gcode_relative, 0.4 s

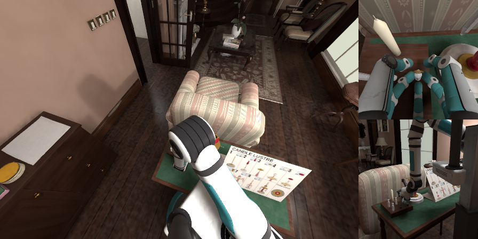R 290 410 833, 68 25 -69, -32 -75 -58, 34, tips 0 -30 147, 29 -10 147, 8 11 148, -18 25 146, -13 -4 148. Base. Camera -8 239 1705, 41 38 -83, 69 -73 0

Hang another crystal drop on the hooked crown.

G91 G1 X0.0 Y0.0 Z0.0 A0.0 B0.0 C0.0 S30.3
M100 (middle) -2.4 -3.4 -3.0
M100 (little) 4.2 1.8 -3.0
